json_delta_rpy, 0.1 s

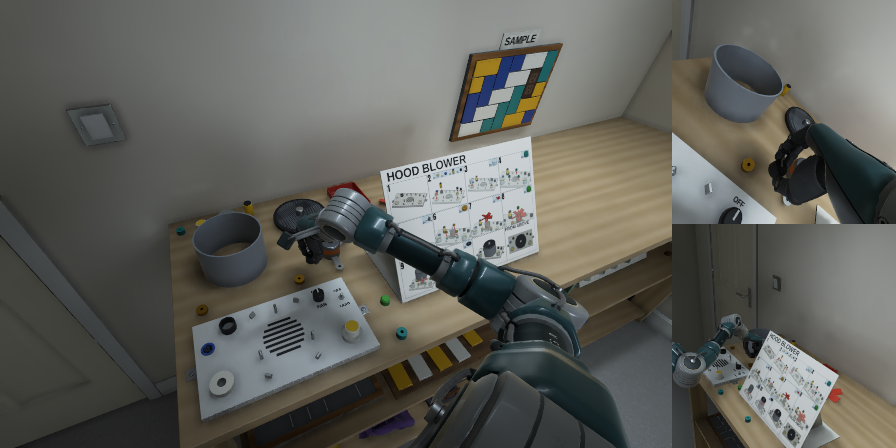R 509 -401 966, 6 -3 -100, 96 -27 6, 18, tips 14 31 124, 25 64 125, 6 63 124, -10 42 56, -22 41 51. Base. Head -46 40. Camera 111 -67 1492, 53 -55 -65, -72 -69 0

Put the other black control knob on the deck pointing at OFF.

{"arm": {"position": {"x": -15.0, "y": 0.0, "z": -1.6}, "rotation": {"roll": -0.2, "pitch": -0.1, "yaw": -3.6}, "grip": 0.03}}
